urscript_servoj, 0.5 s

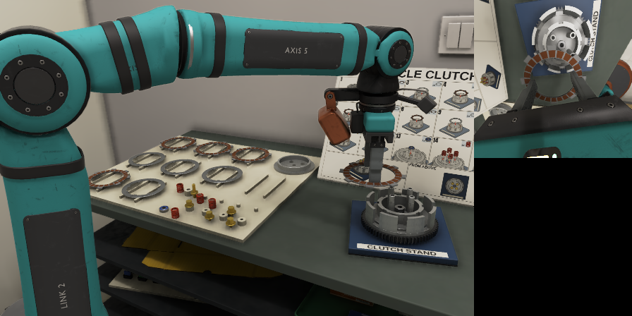R joints 45 -1 98 1 82 -146, 480 -416 982, 1 1 -100, -98 -19 -1, 66. Camera -292 -443 1312, 86 35 -37, 35 -94 -6
servoj([0.7860, -0.0103, 1.7123, 0.0107, 1.4384, -2.5448])
rq_move(102)

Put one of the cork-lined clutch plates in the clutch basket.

servoj([0.8684, 0.0345, 1.6816, -0.0004, 1.4228, -2.6980])
rq_move(98)
